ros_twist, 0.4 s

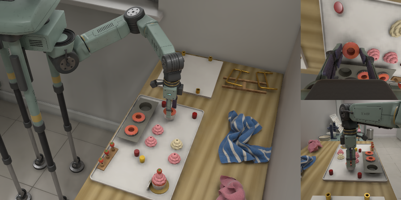R 712 -121 880, 0 0 -100, -8 -100 0, 50. Camera 783 -1217 1940, -10 73 -68, 99 14 0

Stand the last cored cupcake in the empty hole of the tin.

twist: {linear: {x: -0.181, y: 0.054, z: 0.065}, angular: {x: -0.01, y: 0.00, z: 0.22}}
gripper: {position: 0.050}
